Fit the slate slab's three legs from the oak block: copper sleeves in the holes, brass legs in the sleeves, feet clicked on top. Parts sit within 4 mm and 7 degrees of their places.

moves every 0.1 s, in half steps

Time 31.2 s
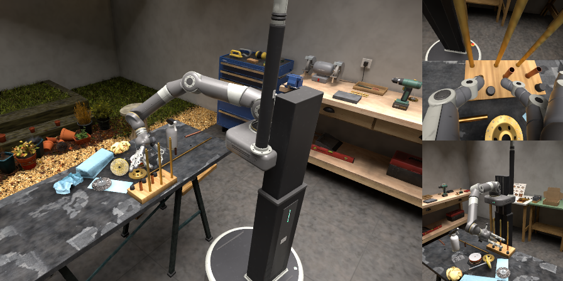C531 R427728571541569440424489435031t500472676i530622659m500526678r470624657e479624604

R481504439499528502500
R489504460499518502500
R496502480499510502500
hold
hold
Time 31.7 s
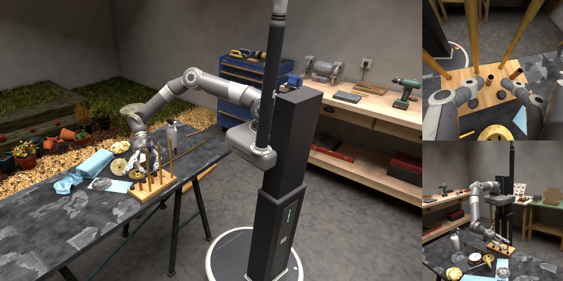C531 R424729561531569434416488448031t500472676i530622659m500526678r470624657e480621605

hold
R504508495t500504500i500503497m500496500
R508516493501500503500t500502499i500502498m500497499
R509518491t500506498i500499500m500490497r500495504
R507516490t500501500i500503497m500498500r500501500
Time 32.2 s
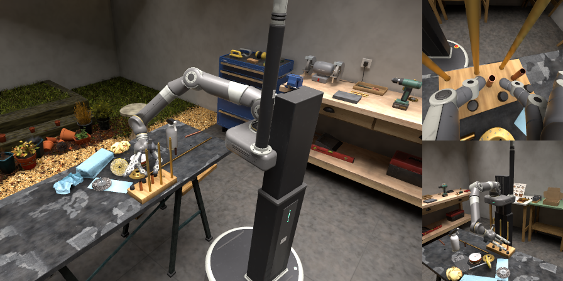C531 R425732560530569435416487448024t500475675i530620661m500522677r470624658e480621606

R507516490t500505499i500502498m500493498r500497502
R506514492t500500501i500506494m500501502r500503497
R504508495t500503501m500498501r500502498
Rt500502501m500499502
Rt500503501m500496501
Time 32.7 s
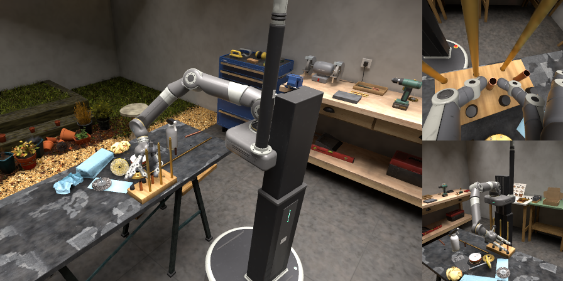C531 R426734558530569435416488448017t500478676i530619662m500518678r470624657e480622606

Rt500504500m500496500
Rt500505500m500495500
Rt500505500m500494500
Rt500504498i500505496m500492497r500499501
Rt500508496i500501499m500485493r500496504
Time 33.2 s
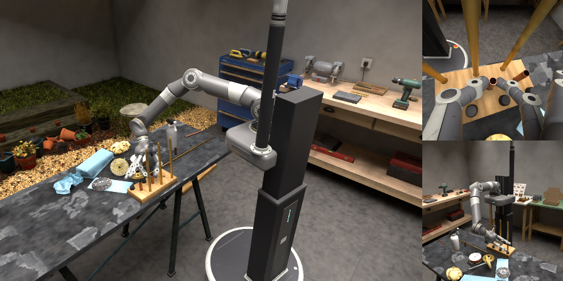C531 R426734558530569435416487448011t500481676i530619662m500515679r470624657e480622606

Rt500512494i500497503m500479489r500493506
R500498500i500493506m500481491r500492506
R500490500t500514495i500493506m500481491r500492506
R500480500i500493505r500492506
R500472500i500495504r500492505
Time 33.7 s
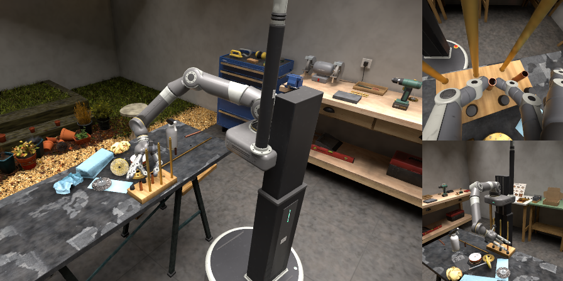C531 R426733558530569435416487448009t500481675i530612667m500513678r470615664e481620606

R502470501500502500500i500495503r500492505
R508476512500510500500i500497502r500492505
R515484524498522499500i500499501r500492505
R524482539498538499500r500492505
R530478551499548502500r500491504
